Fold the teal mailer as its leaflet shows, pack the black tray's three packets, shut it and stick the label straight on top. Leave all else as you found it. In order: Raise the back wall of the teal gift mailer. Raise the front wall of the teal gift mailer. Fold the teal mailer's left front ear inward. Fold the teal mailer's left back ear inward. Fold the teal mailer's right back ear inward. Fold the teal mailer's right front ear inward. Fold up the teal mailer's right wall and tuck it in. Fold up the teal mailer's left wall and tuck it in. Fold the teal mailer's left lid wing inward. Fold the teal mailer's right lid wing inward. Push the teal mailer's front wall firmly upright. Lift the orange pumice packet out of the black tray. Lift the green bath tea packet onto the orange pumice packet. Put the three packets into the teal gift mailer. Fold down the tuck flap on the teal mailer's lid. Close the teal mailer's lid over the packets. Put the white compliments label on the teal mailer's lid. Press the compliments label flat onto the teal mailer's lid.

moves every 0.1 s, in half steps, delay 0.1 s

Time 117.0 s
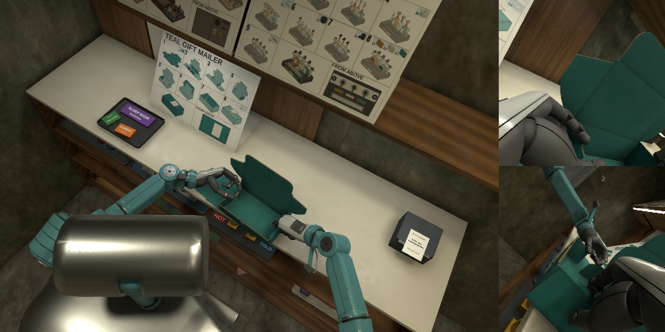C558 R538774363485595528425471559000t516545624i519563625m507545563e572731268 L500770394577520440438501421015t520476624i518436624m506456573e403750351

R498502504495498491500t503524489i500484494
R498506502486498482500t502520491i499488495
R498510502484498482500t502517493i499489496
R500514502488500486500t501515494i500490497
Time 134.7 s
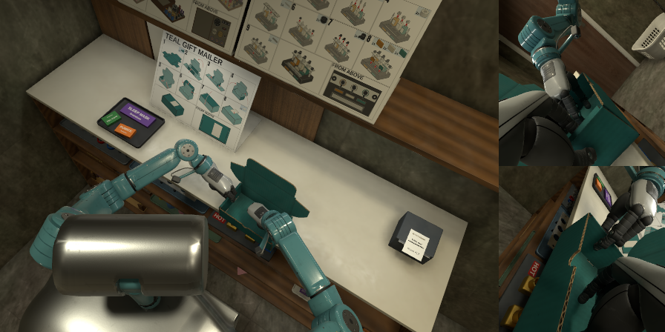C558 R522781373519597515439500579027t516519624i515578626m506543574e562733285 L495774391530595496422527556000t516459622i517440624m507455563e407738369

Rt501502500 L502518500510500515500t502495498i502512496
Rt501501501 L500524500t501496499i501511496
Rt501500501i501497500 L500528500
Rt501499501 L500526500t501497499i501510497
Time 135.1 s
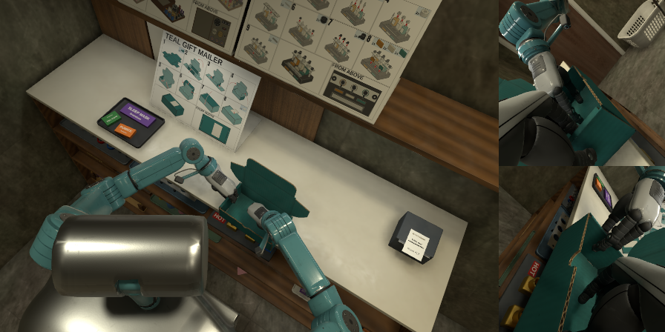C558 R522781373519597515439500579025t516521624i515578626m506543574e562733285 L495775391520598503420515558000t516460622i516440624m507455563e408736370

Rt501498500 Lt500495498i501508497
Rt501497500 Li501508498
Rt501496500
Lt500495499i501507498
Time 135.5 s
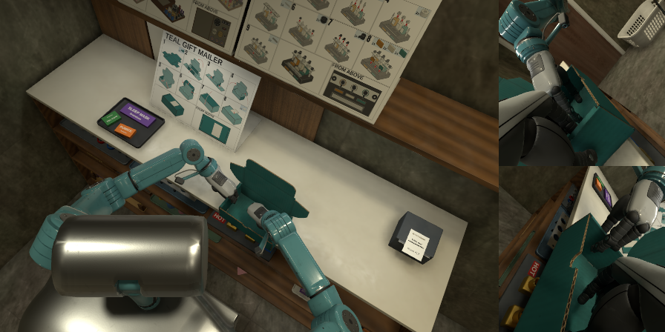C558 R522781373519597515439500580025t516520624i515577626m506543574e562733285 L496776391521598504420515558000t516461622i516441624m507455562e408737370

Rt500496501i500499499
Rt500495501
L500514502t500498499i500504499
Rt501493501 L502502502t500500499i500500501m500500501
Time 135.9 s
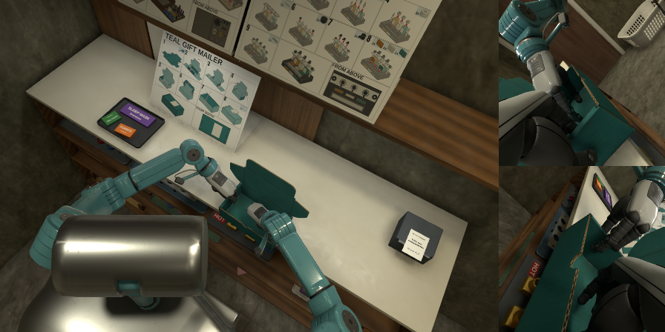C558 R521781373519597515439500580025t515520624i515576625m506543574e562734285 L496776391521598504420515558000t516461623i516441624m507455562e408737370

L504494502t500501500i500499500
R506520499500500500500t501492502i500501501 L504490502t500502500i500499500
L504490500t500502500i500498499
Rt501492501i500502501 L502496500t500503500i500497500m500500499
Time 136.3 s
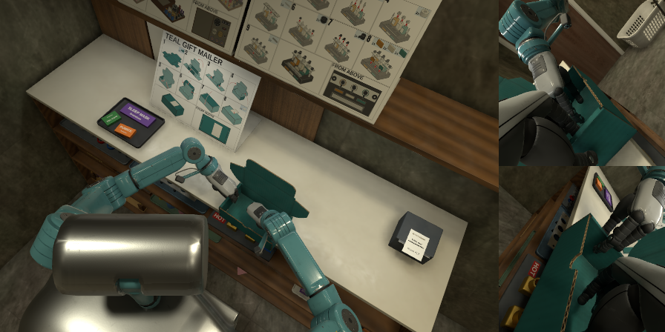C558 R521781374519597515439500580026t515518624i515576625m506543574e562734285 L496774391520598503420514558001t516463622i516439625m507455562e408736371

Lt500511501i500491500m500500502
R511522495t501492500 L502498502500500502500t500517502i500487501m500502507
Rt501491500i500502500 L502490500502500504500m499501508
Rt501491501 L504480500505500507500t500510501i500493501
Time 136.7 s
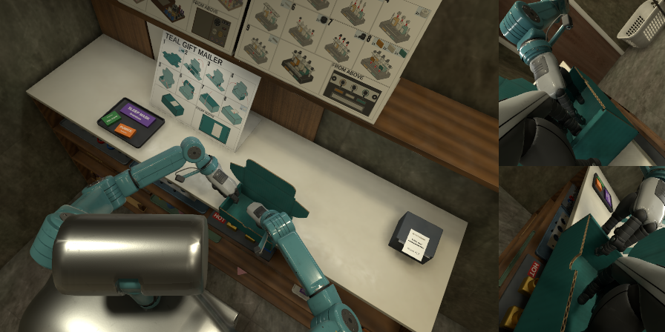C558 R521781374519597515439500580027t515518624i515576625m506543574e562733285 L496773391519598503420514558017t515475624i516429625m507456566e409736371

L504468500509500511500t500505500m500500506
Rt501490501 L504458498509500513500
L500460504505496509500
L488468513500490498500m500500501
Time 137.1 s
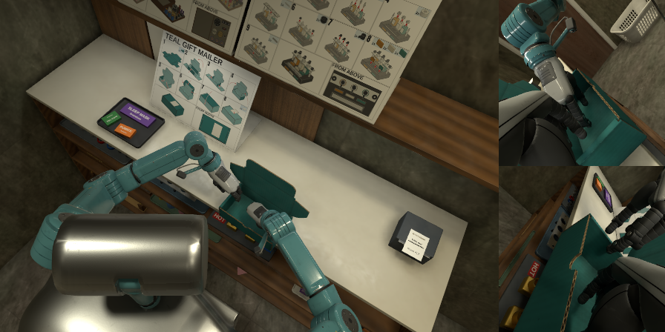C558 R521781374519597515439500580027t515518624i515577625m506543574e562733285 L496766391512599509419505558026t515482624i516424626m507456573e410733374

Rt501489501 L477478523495486487500
R509524495t500488501 L468486532490480479500
L464492536489478475500
L464492536487476472500
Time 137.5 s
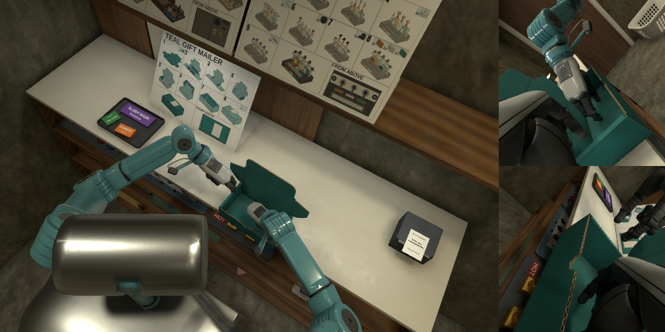C558 R521781374519597515439500580028t515518625i515578625m506543574e562733285 L491761396521598507413515548027t515482624i516424626m507456574e403733373

R511524495t501488500 L464492536487476470500
L464492536487476470500
L467494536487476472500
Rt501489500 L471494537489476473500
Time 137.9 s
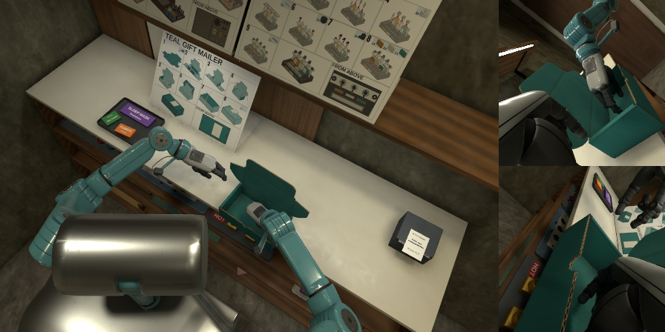C558 R521781374519597515439500579030t515515624i515577625m506543574e562734285 L483759403540591503412538530027t515482624i516424626m506456574e392735367

L487498539491478473500
R511524495 L509504541491480473500
Rt502495501 L527506542493484475500
Rt502498501 L532508536496486479500
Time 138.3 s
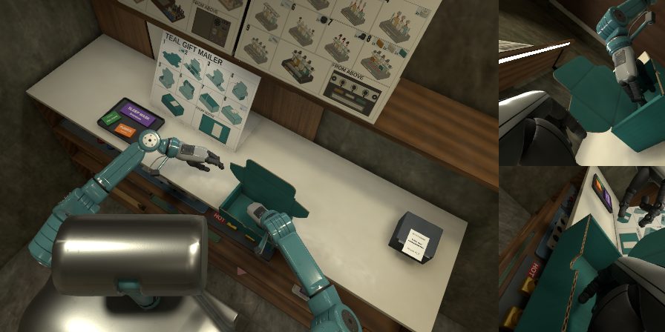C558 R521781374519597516439499579036t514509624i515578625m506543574e562734285 L483758411557582505418556513027t515482624i516424626m506456574e390739362

Rt503501501i500499501 L534506522500490486500
Rt503503501 L534504506
Rt504505500 L531502492500502500500
Rt503507500 L530502481500504502500
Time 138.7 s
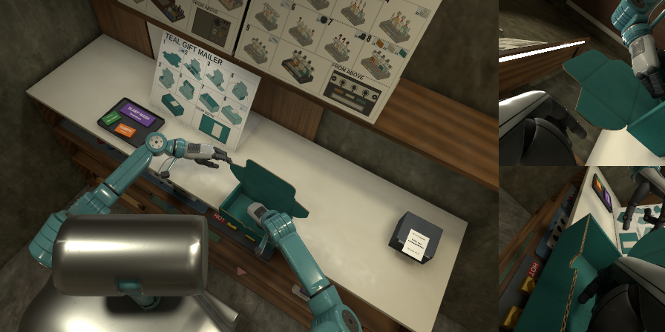C558 R522781374519597516439499579038t514508625i515578626m506543574e562734285 L490759414564577507423563509027t515482624i516424626m506456574e397743360

R506526497t504508500i500498500 L521502478500504504500
R506526497t503509500 L509502477i500499499
Rt504511500 L493502475
Rt504512499 L481504470
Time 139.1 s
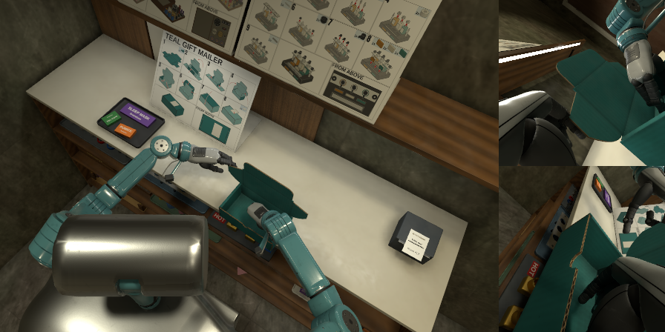C558 R522781373519597516439499579037t514508625i515578626m506543574e562734285 L493759409563578505422562510027t515482624i515424625m506456574e398743360

Rt504514499 L480504461
Rt505515499i501497500 L487504454i500499500
Rt505515499i501496499 L495504461
Rt504514499 L499504478
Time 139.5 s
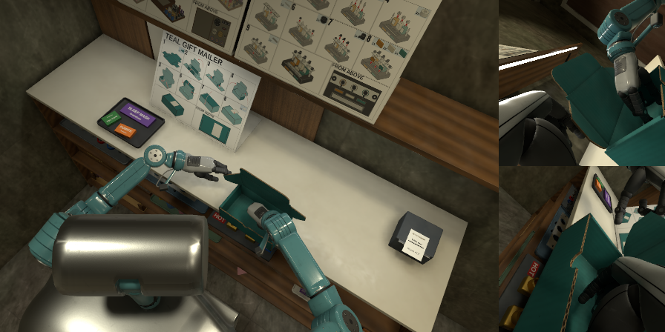C558 R522781373519597516439499579033t515513624i515579626m506543574e562733285 L489759401562578506422562510027t515482624i515424625m506456574e392745355

Rt504513499 L499502490i500499501
Li500500501
R504526496i501497500
Rt503505500 L502502502
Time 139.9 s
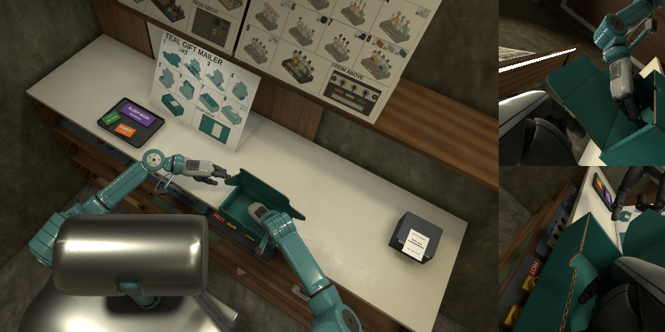C558 R522781374519597515439500579023t516522623i515577625m506543574e562733285 L489759398562578506422562510028t515482624i514422626m506456574e390745352

Rt503502500 Li501501500
Rt503499501
Rt502497502 L502502498i501502500
Rt502495502 L508506485
Rt502494502i500498501 L515508472
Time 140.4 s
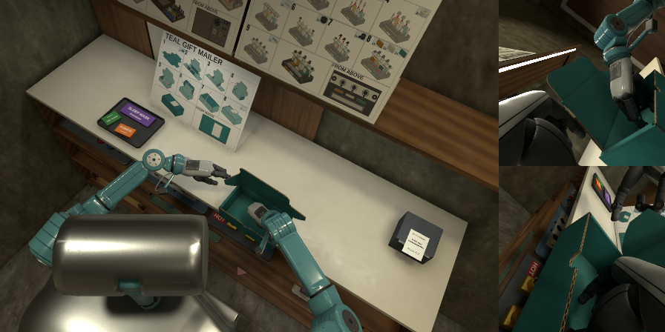C558 R522781374519597516439499580020t516525623i515576625m506543574e562734285 L489759398563578506422562510028t515482624i515423626m506456574e390745352

Rt502492502i500499501 L524504471
Rt502491502i500500501 L533498480
Rt502490501 L545492491
Rt502488501i500502500 L552488500
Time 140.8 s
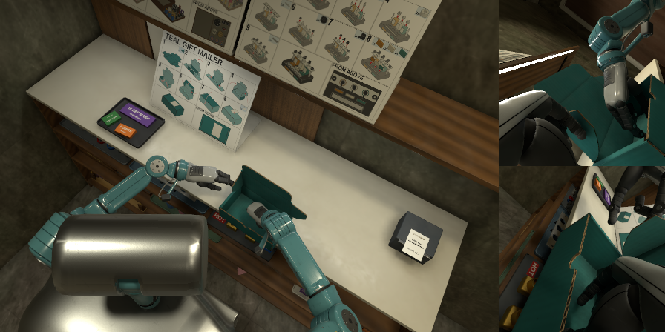C558 R522781374519597516439499579020t516524624i515574626m506543574e562733285 L493760393563578506422562510026t515482624i515425626m506456574e391746351

Rt502487501 L555492509
Rt502486501i500504500 L554496517i501497499
Rt502485501 L546502520
Rt502484501i500505500 L534504518i500495500
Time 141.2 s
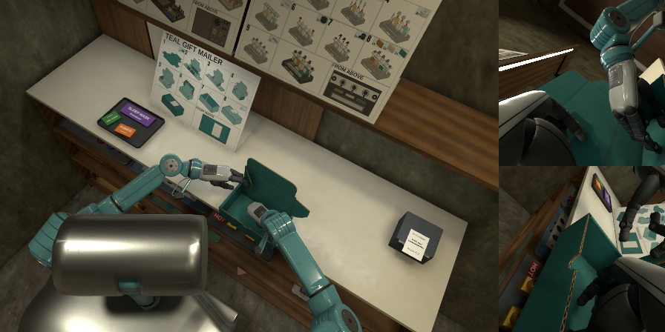C558 R521781374519597516439499579021t515523624i515574625m506543574e562734285 L504758394563578505422562510025t515482624i516427625m506456574e400747355

Rt502483501 L520504515i500495500
Rt502481501i500505500 Li499495501
Rt503481501i501504500 L504502502i499495501
Rt503480501 L498502498i499494501
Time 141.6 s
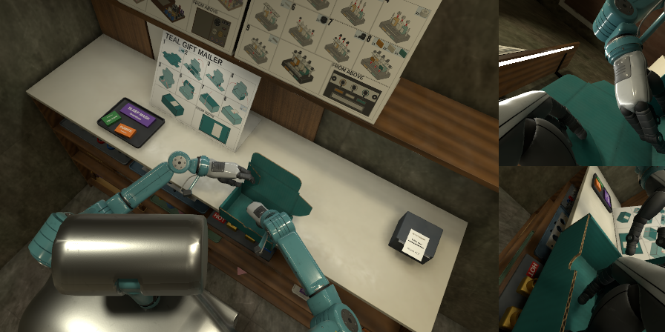C558 R521781374519597516439499579024t515521624i515577625m506543574e562734285 L508758397563578505422562510026t515482624i516426624m506456574e405747357

L489500493i499496500
Rt505492501i501501501 L477500489i499497500
Rt505499500 L467500488
Rt505503501i501500501 L461502487i499500500
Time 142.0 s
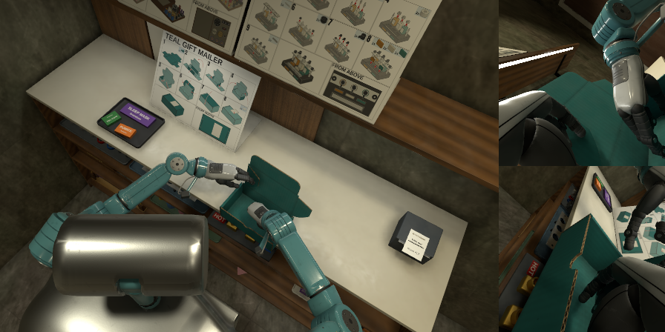C558 R522781374519597516439499579043t514503624i515579625m506543574e562734285 L506758395562578506422562510029t515482624i516421625m506456574e402747355

Rt505507501 L456504495i499500501
Rt505510501i501499501 L457504503i499501501
Rt505513500 L460504511i500502500
Rt505515500 L468504514500502502500
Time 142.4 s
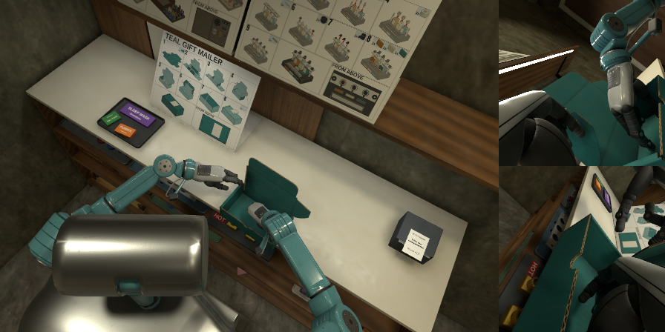C558 R522781374519597516439499579044t514503625i515580626m506543574e562734285 L497758393563578506422562510029t515482624i514421626m506456574e394746352

Rt505517499i500497500 L473502507501506508500i501502499
Rt505518499 L478498497502508516500
Rt505518499i501496500 L478494485505512525500
Rt505518499i501495500 L478494479505516529500
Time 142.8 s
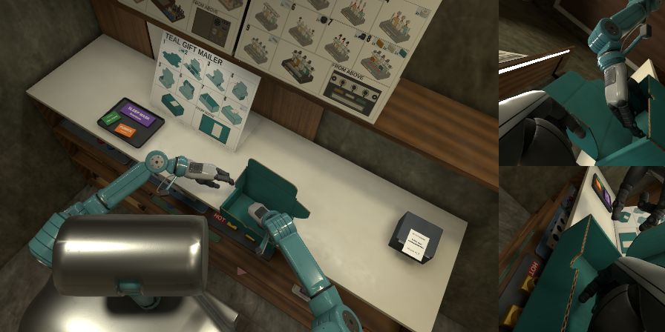C558 R522781373519597516439499579038t514508624i515580626m506543574e562733285 L490758394558581505419557514027t515482624i515424625m506456574e389744354

Rt505518498 L486496486502512518500
Rt505517498i501494499 L495500495501504508500
Ri501493499
hold
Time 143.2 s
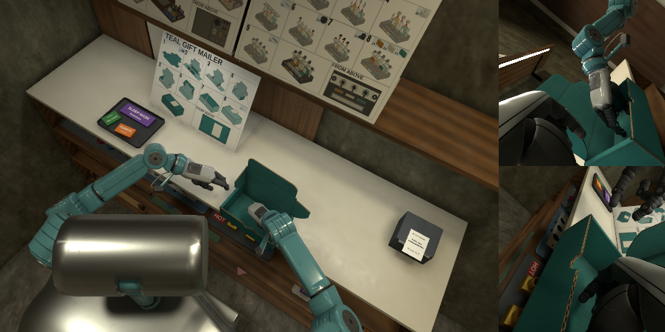C558 R522781374519597516439499579029t515517624i515580626m506543574e562733285 L486757391547588503413545521027t515482624i515424625m506456574e386740358

Ri502494500
Rt504506500
Rt504503500
Rt503500501 L502502504
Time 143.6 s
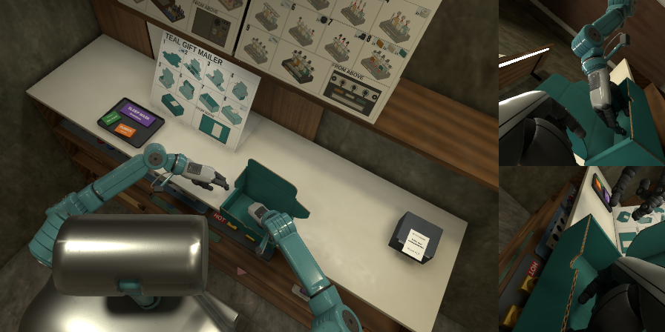C558 R522781374519597516439499579020t517525623i515577625m506543574e562734285 L486757391547588503413545521027t515482624i515424625m506456574e386740359

Rt502498501
Rt502496502
Rt502495502i501496500 L502502502
Rt502494502
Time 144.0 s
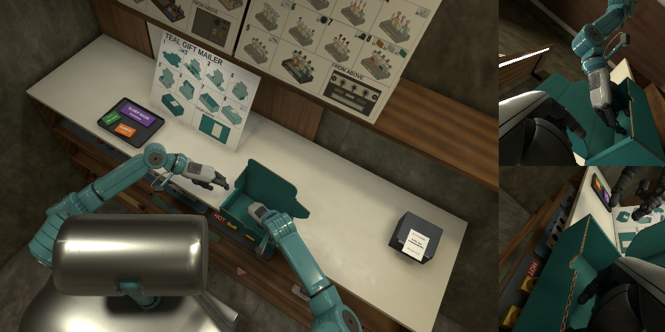C558 R522781374519597516439499580020t517525623i515576625m506543574e562734285 L486757391547588503413545521027t515482624i515424625m506456574e386740359

Rt502492502
R507520495t502488502i501501500 L504502498t500501500i500499500
R507504493t501486501i500502500 L511502495500500504500
R505486491t501484501i500503500 L513502491501498506500
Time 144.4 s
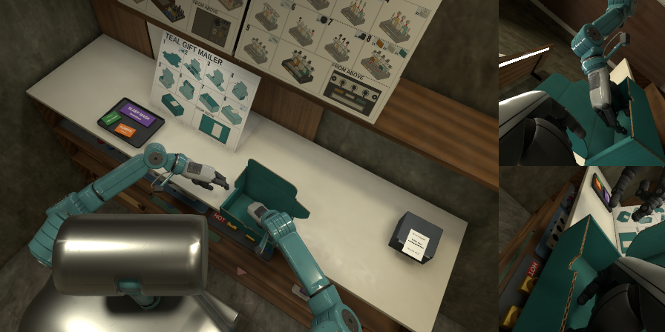C558 R522781374519597515439499580020t516524624i516575625m506543574e562733285 L487757391547588503413545521027t515482624i515424625m506456574e387740359

R499464490t501485500i500503500 L515502490503498508500
R493436489t499497500 L513502489501500508500
R490416483t498503500i499502500 L513500491501500506500
R503418472502500504500t498505500 L513502491501498506500
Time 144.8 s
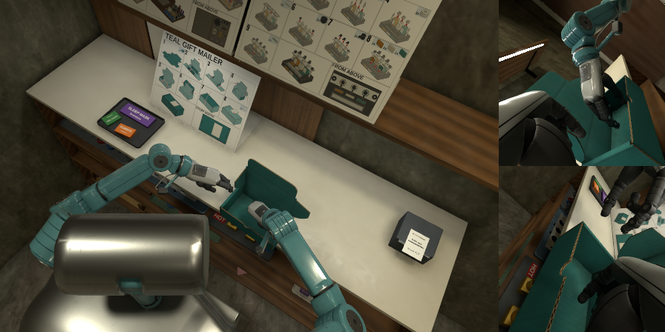C558 R522774372519597515439500580037t517508625i516578625m506543574e564732285 L489758389542591504411541521028t515483624i515423625m506456574e389740360

R526438455505502511500 L513502489501498508500
R547462439508502515500 L513502489503500508500
R565478427510502519500 L513502489503500506500
R573484426512502522500t500501500 L515502490503500506500
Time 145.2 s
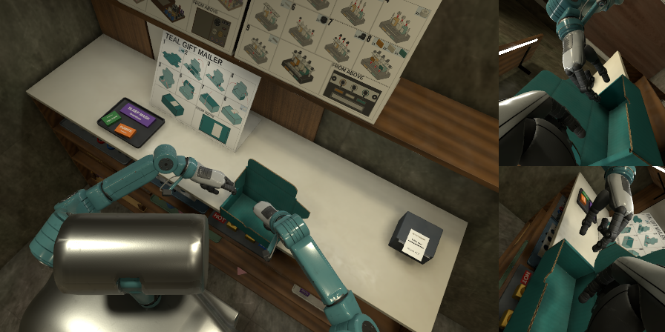C558 R526760363513597518440493580033t515513625i515579625m506543574e572728276 L492758387537593506409536521029t515483624i515423625m506456574e391740361

R573488432512502522500 L520502488503500508500
R566494449512502520500 L534504482506502515500
R556500472514504516500 L555506474513506524500
R552504490515506512500 L568506472519508530500
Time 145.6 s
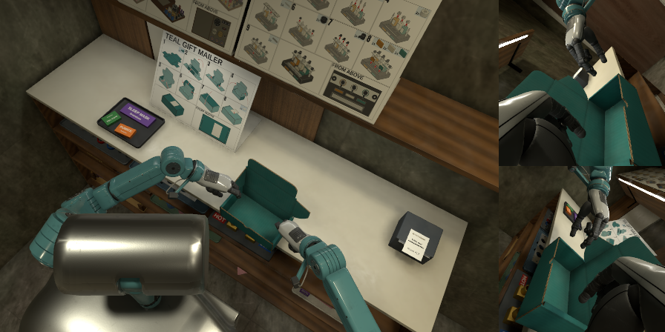C558 R540757350499596527444478580033t515514625i515579625m506543574e581721252 L496759385531595509407528522029t515483624i515423625m506456574e397740363

R549506498517506512500 L570506472519508530500
R548506500517506512500 L559508475515508524500
R548504500517508510500 L545512481512506518500
R546504501517508510500 L527524491509504511500
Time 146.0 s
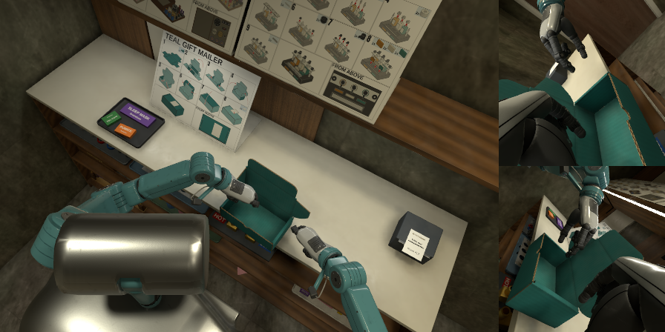C558 R550758349492592538450463578033t515514625i515579625m506543574e582717243 L509760379512597519405506530029t515483624i515423625m506456574e415739368

R540506503515506510500 L514540500
R535506508513506508500 L507554507
R529504513513508508500 L505564509
R524506519513508508500 L505564507
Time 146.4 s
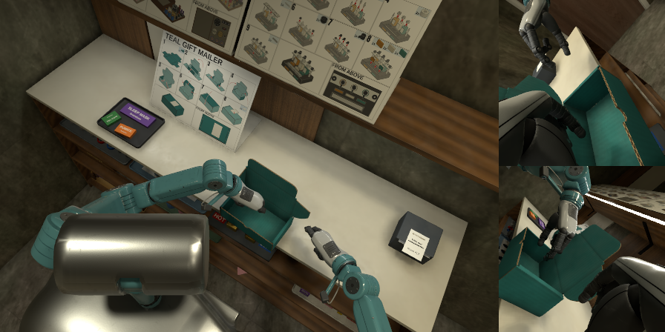C558 R559758350488587548456452576033t515514625i515579625m506543574e581718239 L513768379507597523405500532029t515483624i515423625m506456574e420739367

R521506527515508506500 L505552505
R517506530513508506500 L502542502
R515506530511508505500 L500534500
R511506525509508505500 L500530500
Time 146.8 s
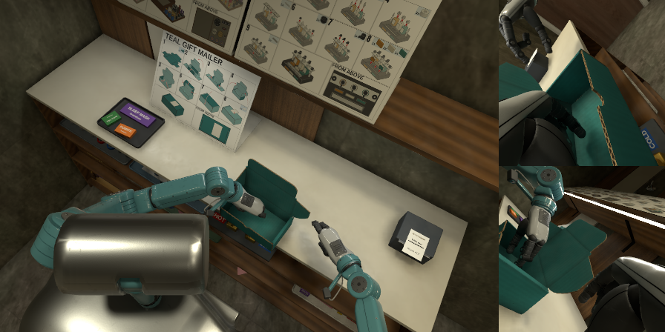C558 R563759355487581558464442573033t515514625i515579625m506543574e577725240 L514779380508597523405500532029t515483624i515423625m506456574e420742364

R506504521507506505500 L500524500
R498504520506504503500e494510513 L498528502
R489502523502500500500e502502516 L496528502
R481502524 Lt501498501i500499501
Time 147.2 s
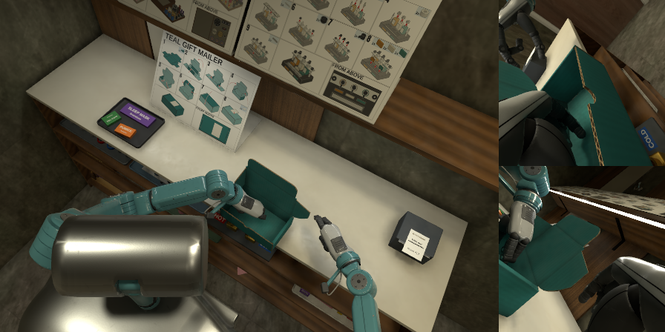C558 R564760360487577563468437571033t515514625i515579625m506543574e574730243 L515781380508597524405500531030t514485624i515424625m506456574e420742363

R475500521496496500500 Lt501497501
R474500513 Li500498501
R478500499498498500500
R478502485 Lt502496501i501497501
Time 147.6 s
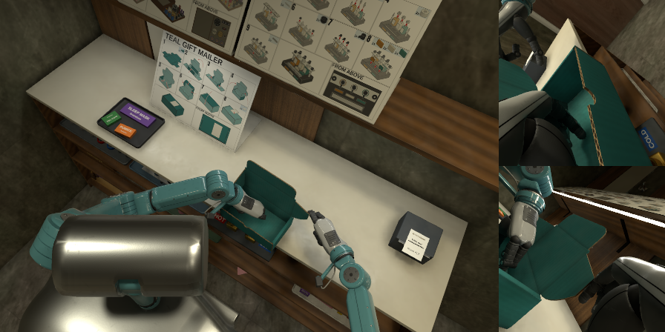C558 R560759363486578562467438571032t515514625i515579625m506543574e575729247 L515781380508597524405500531030t514486624i515424625m506456574e420742363

R477502473i501501500 Lt502496501
R469504470 Lt502495501i501497501
R463504475 L496530504i501496500
R464504482e517472492 Lt502495500
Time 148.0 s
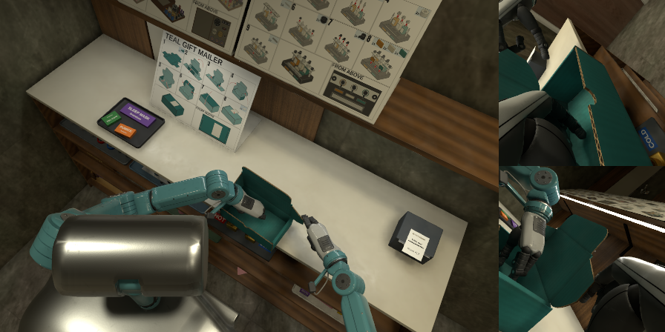C558 R554760358486578561467438571033t515514625i515580625m506543574e576726243 L515781380508597524405500531030t514485625i515424626m506456574e420742364

R477502491e514478498
R490500497
Lt502495499
hold
